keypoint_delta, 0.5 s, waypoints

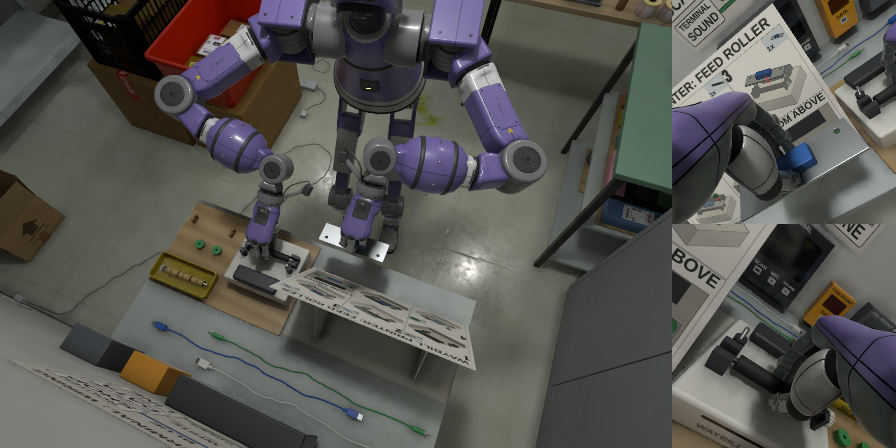R -234 1006 435, -9 97 -21, -37 -22 -90, 14, tips 15 31 124, 23 60 125, 6 60 125, -10 43 56. L -14 920 422, -3 100 -6, 39 7 92, 18, tips 15 -29 124, 24 -62 125, 7 -62 125, -10 -43 55. Base. Camera 1086, -5 89 45, 100 6 0

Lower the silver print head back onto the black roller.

R495472502508502511513496482t500494500i500508500m500509500r500499503 L499499500495500487506502514t502475491i498512495m499513494r500500500 B500500500
